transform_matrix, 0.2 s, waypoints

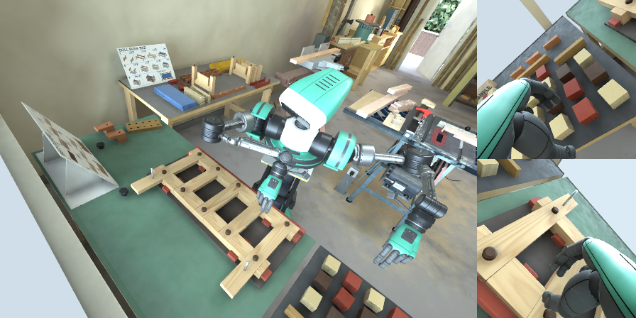R 435 10 96, 1 -1 -100, 100 -3 1, 30, tips 16 24 124, 23 69 126, 7 70 125, -10 40 66, -22 39 59. L 466 436 170, 2 0 -100, -96 28 -1, 67, tips 15 -6 124, 24 -88 125, 6 -88 125, -10 -40 66, -22 -39 60. Base. Camera 1078 53 849, -72 -24 -65, -44 89 16
right matrix: 0.028 1.000 0.010 0.435 1.000 -0.027 -0.006 0.010 -0.006 0.010 -1.000 0.096; gripper: 0.030; thumb: 0.016 0.024 0.124; index: 0.023 0.069 0.126; middle: 0.007 0.070 0.125; ring: -0.010 0.040 0.066; little: -0.022 0.039 0.059
left matrix: -0.284 -0.959 0.015 0.466 -0.959 0.284 0.005 0.436 -0.009 -0.013 -1.000 0.170; gripper: 0.067; thumb: 0.015 -0.006 0.124; index: 0.024 -0.088 0.125; middle: 0.006 -0.088 0.125; ring: -0.010 -0.040 0.066; little: -0.022 -0.039 0.060
base: 0.000 0.000 0.000

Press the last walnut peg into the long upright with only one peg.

right matrix: 0.028 1.000 0.004 0.425 1.000 -0.028 -0.012 -0.023 -0.012 0.004 -1.000 0.096; thumb: 0.015 0.024 0.124; middle: 0.006 0.070 0.125; little: -0.021 0.039 0.058
left matrix: -0.280 -0.960 0.014 0.466 -0.960 0.280 0.006 0.436 -0.010 -0.012 -1.000 0.170; little: -0.021 -0.039 0.060
